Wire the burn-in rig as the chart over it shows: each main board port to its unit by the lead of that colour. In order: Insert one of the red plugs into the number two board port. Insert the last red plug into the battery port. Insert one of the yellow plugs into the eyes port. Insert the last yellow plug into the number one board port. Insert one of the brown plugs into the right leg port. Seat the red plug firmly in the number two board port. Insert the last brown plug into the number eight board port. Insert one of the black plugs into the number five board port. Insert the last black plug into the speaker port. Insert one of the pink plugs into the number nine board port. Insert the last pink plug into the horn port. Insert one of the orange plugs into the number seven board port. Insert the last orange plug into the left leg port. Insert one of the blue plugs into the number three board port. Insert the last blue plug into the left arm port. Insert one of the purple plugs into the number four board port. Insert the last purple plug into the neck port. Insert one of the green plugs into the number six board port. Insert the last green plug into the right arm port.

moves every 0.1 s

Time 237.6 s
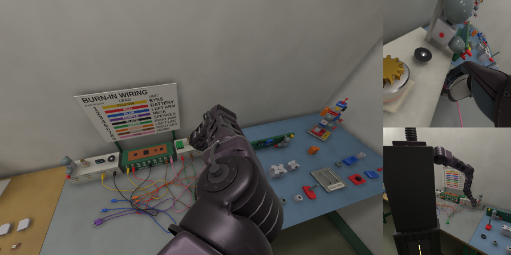C546 R524687373492599508599507512008t513529604i520550606m506549605r491536547l482535543e523584337 E440546

Rt499492500i500509500m500509500r500500503l500498502
Ri500506500m499506500r500499503l501498503
Rt500496500i500502500r500498506l500499504
Rr500500503
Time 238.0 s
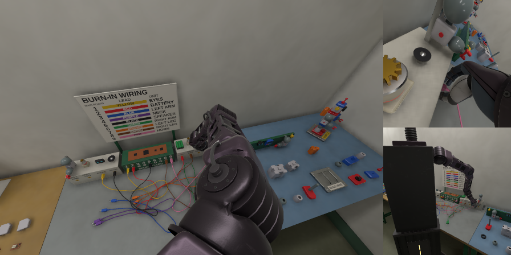C546 R524687373492599508599507512024t512521604i519558605m505557605r491534551l482533546e523584337 E440546

R500496497r500500503l500500502
R502491493i501500500
R505481483t500501500r500500502l500500501
R508474472l500500501
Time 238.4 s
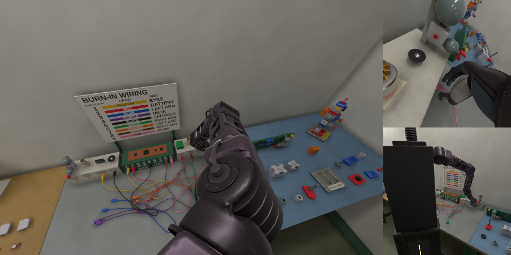C546 R525684370492599508599507512024t512521604i520557605m505557605r492534554l482533548e526580338 E440546

R511471463r500500501l500500501
R512473460l501500501
R510478462r500499501
R508484468
